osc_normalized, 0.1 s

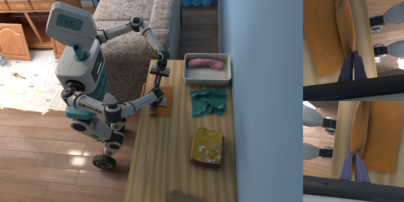R 466 -80 46, -25 27 -93, 96 0 -26, 8. L 462 96 45, -25 -27 -93, -96 0 26, 5. Base. Camera 768 -1082 1493, -18 58 -79, 98 14 -11

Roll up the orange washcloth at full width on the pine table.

[0.012, -0.001, 0.006, 0.010, 0.109, -0.001, 0.90, 0.012, 0.000, -0.002, 0.003, 0.115, -0.003, 0.93, 0.000, 0.000, 0.000]
